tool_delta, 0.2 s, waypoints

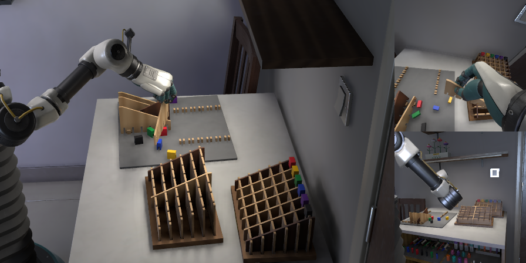R -102 842 1543, 14 91 38, 97 -5 -22, 0, tips 15 38 124, 23 52 126, 6 53 126, -10 43 56, -22 42 51. Base. Camera 1067, -1 53 85, 100 1 0

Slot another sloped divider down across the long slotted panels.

R464531485486498532500t502517494i498492497m499492496r500500500l500500500 B500500500
